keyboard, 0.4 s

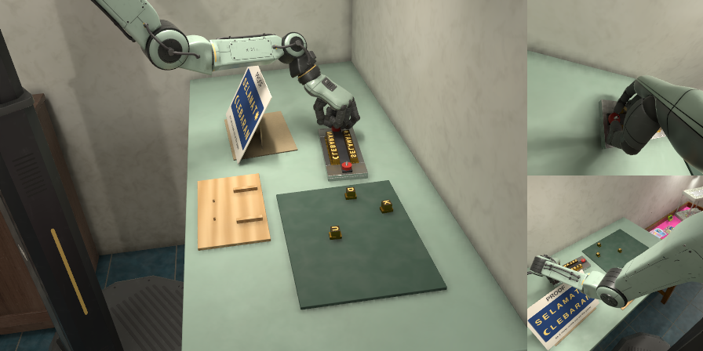R 148 730 1280, 0 100 0, 87 0 -50, 9, tips 19 36 129, 24 73 131, 8 54 75, -14 51 68. Base. Camera 757, -5 56 83, 100 8 0

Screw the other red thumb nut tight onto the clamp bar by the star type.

> f2 e1 thumb -8 -18 8 index -2 16 8
